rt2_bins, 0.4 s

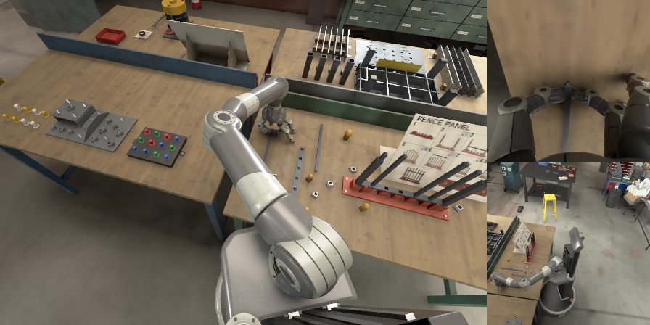R 702 -129 6, -3 -6 -100, -44 -89 6, 5, tips 0 -17 157, 30 107 170, 0 12 159, -30 108 170. Base. Head -10 58. Camera 8 145 887, 52 -9 -85, -17 -98 0

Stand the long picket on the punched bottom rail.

0 126 129 178 123 117 128 255 128 128 128 128 123 130 128 128 128 128 126 129 128 128 128 128 128
